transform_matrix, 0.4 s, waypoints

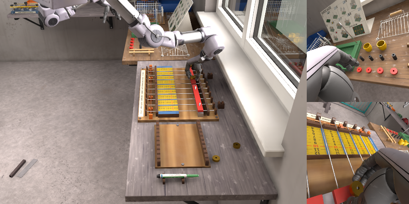R 494 -346 48, 1 -1 -100, -6 100 -1, 28, tips 15 25 124, 22 68 125, 5 68 125, -11 40 66, -27 38 59. L 487 386 190, 0 0 -100, -100 0 0, 96, tips 15 12 123, 26 -105 124, 5 -106 125, -16 -106 122, -40 -102 103. Base. Camera -522 -1240 743, 54 65 -53, 76 -65 -1
right matrix: -0.998 -0.059 0.007 0.494 -0.059 0.998 -0.007 -0.346 -0.006 -0.008 -1.000 0.048; gripper: 0.028; thumb: 0.015 0.025 0.124; index: 0.022 0.068 0.125; middle: 0.005 0.068 0.125; ring: -0.011 0.040 0.066; little: -0.027 0.038 0.059
left matrix: -0.002 -1.000 0.000 0.487 -1.000 0.002 0.003 0.386 -0.003 0.000 -1.000 0.190; gripper: 0.096; thumb: 0.015 0.012 0.123; index: 0.026 -0.105 0.124; middle: 0.005 -0.106 0.125; ring: -0.016 -0.106 0.122; little: -0.040 -0.102 0.103
base: 0.000 0.000 0.000

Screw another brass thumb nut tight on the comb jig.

right matrix: -0.912 -0.410 0.000 0.494 -0.410 0.912 0.001 -0.344 0.000 0.001 -1.000 0.051; gripper: 0.027; index: 0.022 0.067 0.125
left matrix: -0.005 -1.000 -0.001 0.487 -1.000 0.005 0.002 0.386 -0.002 0.001 -1.000 0.190
